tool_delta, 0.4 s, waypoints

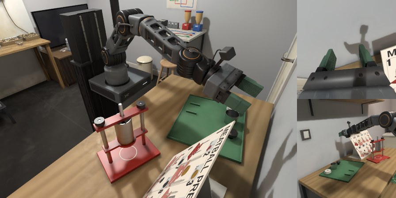R 247 259 352, 71 25 -66, -70 18 -69, 64. Base. Camera 545, -2 58 81, 100 4 0

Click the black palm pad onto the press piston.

R359455510531472468500 B500500500
